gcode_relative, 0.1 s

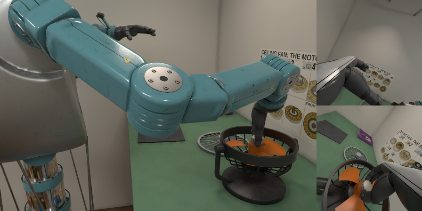R 508 -446 150, -1 0 -100, 82 57 -1, 34, tips 15 22 124, 24 72 125, 6 71 125. L 460 97 431, 10 -96 -26, -98 -5 -19, 96, tips 15 12 123, 21 -106 124, 4 -106 125. Base. Camera -36 -783 431, 52 80 -30, 83 -55 -2

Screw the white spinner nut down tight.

T1 G91 G1 X0.0 Y0.0 Z0.0 A0.0 B0.0 C10.8 S34.6
